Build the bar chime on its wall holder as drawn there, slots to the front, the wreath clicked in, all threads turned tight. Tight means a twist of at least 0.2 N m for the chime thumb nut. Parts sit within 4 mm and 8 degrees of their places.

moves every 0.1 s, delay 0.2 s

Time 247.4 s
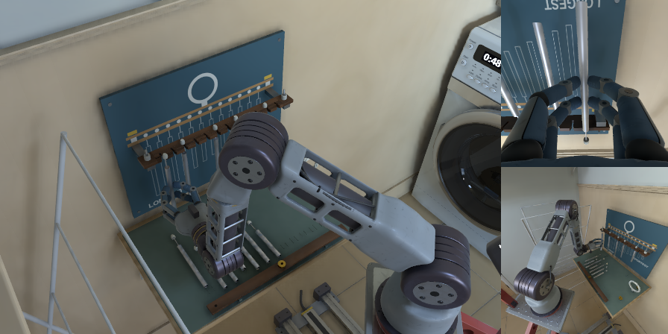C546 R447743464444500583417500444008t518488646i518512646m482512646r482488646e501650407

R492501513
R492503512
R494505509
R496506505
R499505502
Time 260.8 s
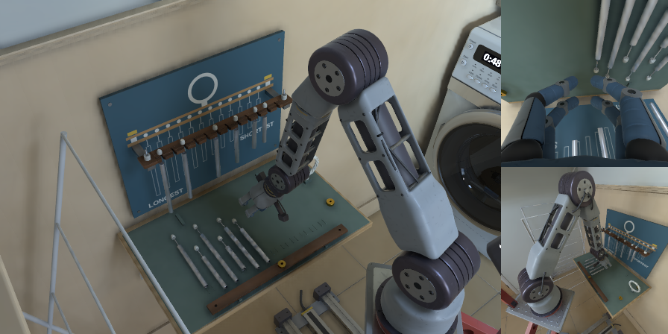C546 R501770470473592527418493443018t518483646i518517647m482517646r482483646e540623430

R498527474481500481500
R498523480487500486500
R499518488493500493500
R500510495497499497500
hold
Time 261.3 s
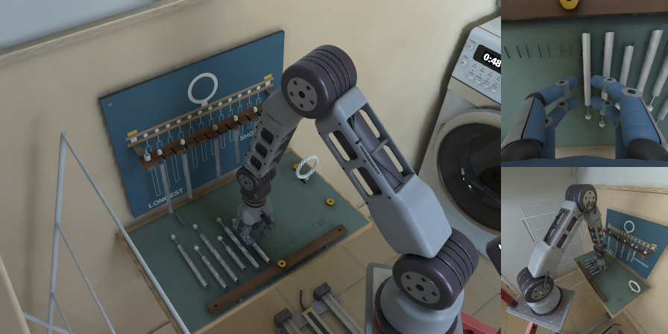C546 R501783458499600501417500444018t518483646i518517647m482517646r482483646e529633433

R500500500
hold
hold
hold
hold
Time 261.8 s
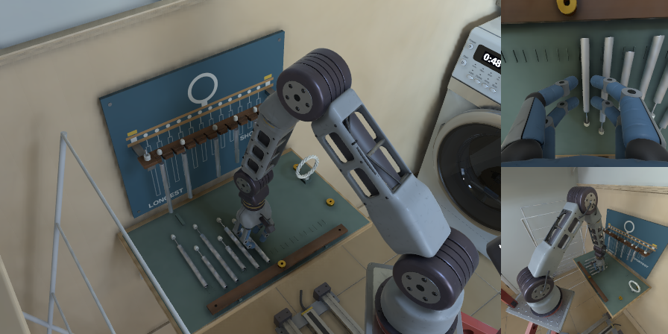C546 R501784457500600500417500444018t518483646i518517647m482517646r482483646e528634433

hold
R500504500
R500508501
R500512501
R500513500
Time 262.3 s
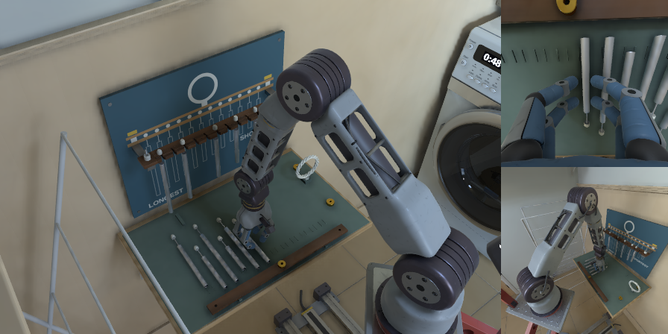C546 R501785457500600500417500444018t518483646i518517647m482517646r482483646e528635434

R500511500
R500507500
R500504500
hold
hold
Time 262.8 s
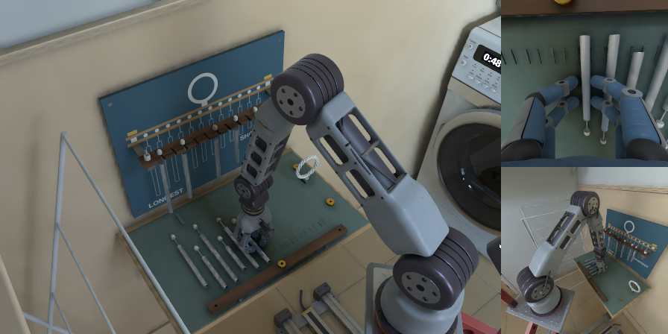C546 R501790457500600500417500444017t518483646i518517646m482517646r482483646e526638436

hold
R500503500i500499501r500501501
R500504500t500504501i500496501m500496501r500504501
hold
Rt500504500i500495500m500496500r500505500
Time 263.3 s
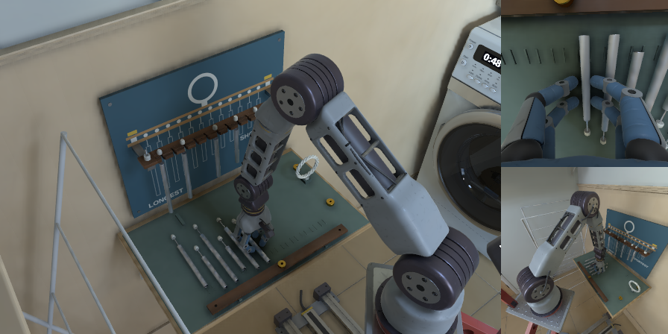C546 R501789457500600500417500444016t518484646i518516646m482517646r482483647e526638436

Rt500505500i500495500m500494500r500506500
Rt500506500i500494500m500494500r500506500
Rt500501499i500498499m500498499r500502499
Rt500504498i500493497m500493497r500507497
Rt500506496i500490495m500490495r500510495
